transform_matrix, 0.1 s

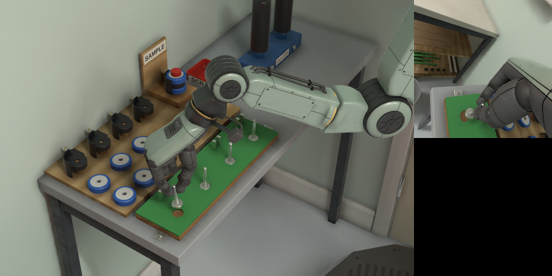R 557 277 93, -4 -2 -100, 85 53 -5, 0, tips 19 44 148, 22 66 150, 8 54 76, -13 52 67. Base. Camera 195 1219 1071, 23 -73 -64, -96 -29 0
matrix: -0.531 0.847 -0.040 0.557 0.848 0.530 -0.024 0.277 0.001 -0.046 -0.999 0.093; gripper: 0.000; thumb: 0.019 0.044 0.148; index: 0.022 0.066 0.150; middle: 0.008 0.054 0.076; ring: -0.013 0.052 0.067
base: 0.000 0.000 0.000

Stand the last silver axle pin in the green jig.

matrix: -0.531 0.846 -0.056 0.556 0.848 0.529 -0.035 0.277 0.000 -0.066 -0.998 0.072; thumb: 0.021 0.057 0.145; index: 0.024 0.054 0.146
base: 0.000 0.000 0.001
